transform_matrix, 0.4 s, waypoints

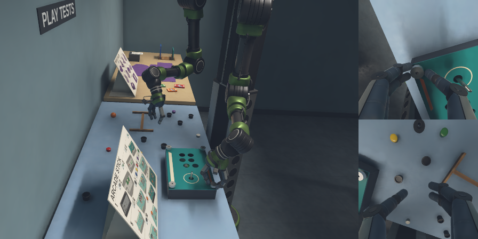R 332 -79 142, 0 0 -100, 9 -100 0, 42, tips 0 -30 145, 12 29 146, -12 29 146. L 322 413 81, 0 0 -100, 65 -76 0, 26, tips 0 22 146, 12 -20 147, -12 -22 147. Base. Camera 964 1055 820, -50 -73 -46, -85 53 8
right matrix: 0.996 0.086 0.001 0.332 0.086 -0.996 0.001 -0.079 0.001 -0.001 -1.000 0.142; gripper: 0.042; thumb: 0.000 -0.030 0.145; index: 0.012 0.029 0.146; middle: -0.012 0.029 0.146
left matrix: 0.761 0.649 -0.001 0.322 0.649 -0.761 0.003 0.413 0.002 -0.003 -1.000 0.081; gripper: 0.026; thumb: 0.000 0.022 0.146; index: 0.012 -0.020 0.147; middle: -0.012 -0.022 0.147
base: 0.000 0.000 0.000

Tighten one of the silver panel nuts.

right matrix: 0.997 0.077 0.000 0.334 0.077 -0.997 0.001 -0.077 0.000 -0.001 -1.000 0.143; gripper: 0.041; thumb: 0.000 -0.029 0.145; index: 0.012 0.028 0.146; middle: -0.012 0.028 0.146
left matrix: 0.761 0.649 -0.001 0.322 0.649 -0.761 0.003 0.413 0.001 -0.003 -1.000 0.083; gripper: 0.038; thumb: 0.000 0.029 0.146; index: 0.012 -0.029 0.147; middle: -0.012 -0.029 0.147
